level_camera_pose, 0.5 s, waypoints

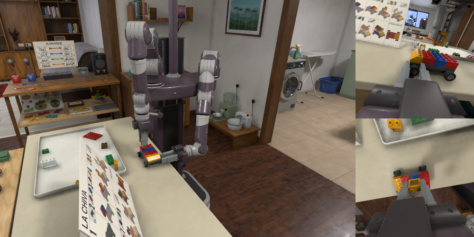R -165 555 969, -1 100 0, -45 0 89, 31. L -73 639 943, -89 -1 -46, -46 1 89, 27. Base. Camera 662, 0 41 91, 100 -1 0
R459639492499600500455500589031 L482660486411499454454501589027 B500500500

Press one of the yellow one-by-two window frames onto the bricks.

R461641493500600500455500590000 L482660486411499454454501589000
